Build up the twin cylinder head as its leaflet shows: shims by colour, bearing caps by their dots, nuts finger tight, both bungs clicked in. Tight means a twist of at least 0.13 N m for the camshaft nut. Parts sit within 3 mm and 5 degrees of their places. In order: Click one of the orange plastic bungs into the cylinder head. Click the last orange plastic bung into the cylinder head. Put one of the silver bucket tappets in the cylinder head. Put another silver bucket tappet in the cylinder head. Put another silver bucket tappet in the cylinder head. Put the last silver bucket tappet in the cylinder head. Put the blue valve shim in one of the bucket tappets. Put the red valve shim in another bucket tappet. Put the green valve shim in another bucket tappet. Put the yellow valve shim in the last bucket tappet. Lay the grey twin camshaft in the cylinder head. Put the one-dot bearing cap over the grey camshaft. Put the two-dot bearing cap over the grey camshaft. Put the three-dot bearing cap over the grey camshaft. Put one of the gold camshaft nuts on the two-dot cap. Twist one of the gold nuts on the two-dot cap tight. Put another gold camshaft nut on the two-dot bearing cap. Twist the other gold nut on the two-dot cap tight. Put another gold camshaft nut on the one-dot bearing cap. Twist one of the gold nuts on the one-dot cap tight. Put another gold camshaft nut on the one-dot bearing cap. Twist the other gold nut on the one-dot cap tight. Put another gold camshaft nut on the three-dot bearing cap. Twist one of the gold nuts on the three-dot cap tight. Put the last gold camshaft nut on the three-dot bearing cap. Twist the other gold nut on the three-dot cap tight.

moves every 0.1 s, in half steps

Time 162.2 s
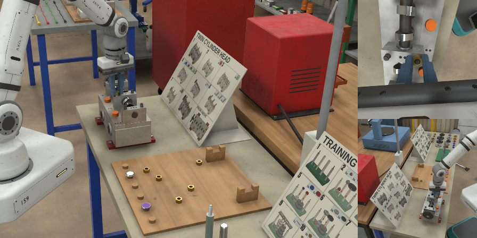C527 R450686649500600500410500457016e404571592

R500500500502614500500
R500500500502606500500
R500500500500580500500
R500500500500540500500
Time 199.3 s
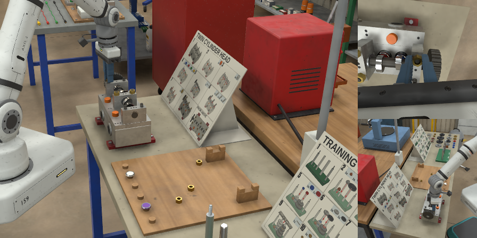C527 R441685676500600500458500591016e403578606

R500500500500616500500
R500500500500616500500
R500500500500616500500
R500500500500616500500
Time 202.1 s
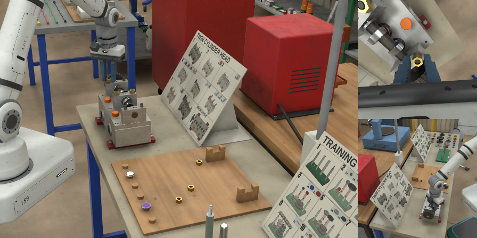C527 R441686676500600500404500528023e403578607

R500500500500492500500
R500500500500452500500
R500500500500408500500
R500500500500384500500
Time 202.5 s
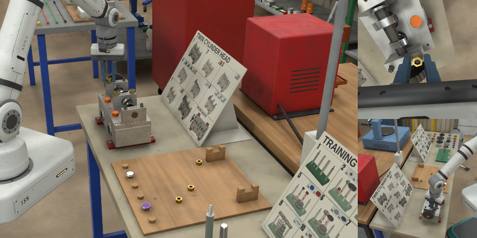C527 R441686676500600500401500485023e403578607

R500498500500378500500
R500498500500378500500
R500498500500378500500
R500500500500380500500
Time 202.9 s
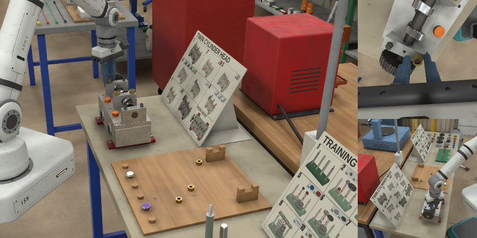C527 R441685676500600500449500414023e403578607

R500500500500380500500
R500500500500378500500
R500500500500378498500
R500500500500378498500
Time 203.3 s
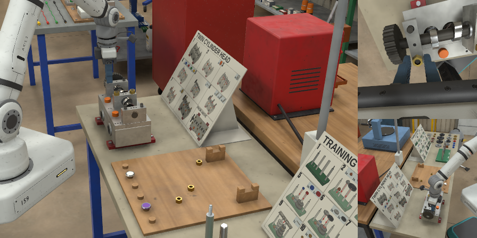C527 R441686676500600500533500406023e403578607

R500498500500380500500
R500498500500380500500
R502500500500380500500
R500500500500378500500
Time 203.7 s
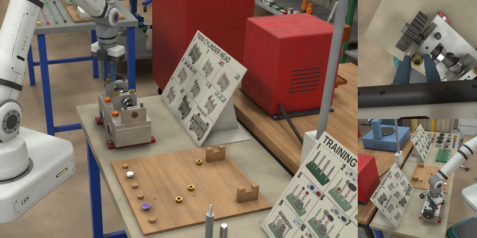C527 R441685676500600500593500464023e403578607

R500500500500378500500
R500500500500378500500
R500498500500380498500
R500498500500380498500
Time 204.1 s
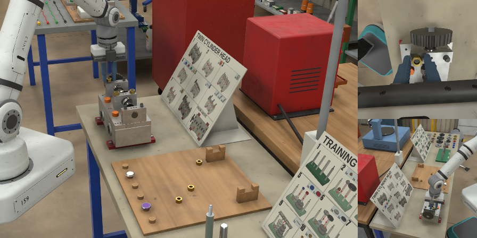C527 R441685676500600500588500548023e403578607

R500500498500378500500
R500500498500378500500
R500500500500380500500
R500498500500380500500
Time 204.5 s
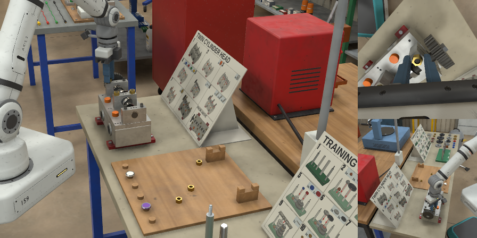C527 R441685676500600500519500598023e403578607

R500500500500386500477
R500500500500426500500
hold
R500498500502496500500
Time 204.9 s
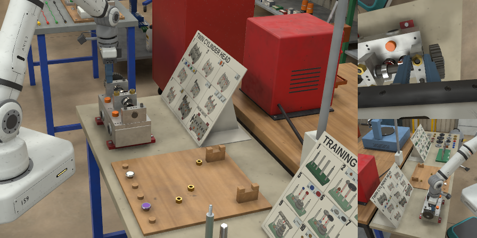C527 R441685676500600500476500597023e403578607

hold
R500500500
hold
hold
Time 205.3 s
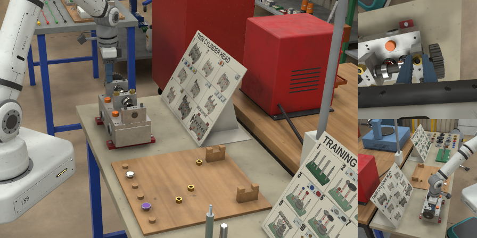C527 R441685676500600500476500597017e403578606

R500500500500508500500
R500500500500548500500
R500500500500592500500
R500500500500616500500
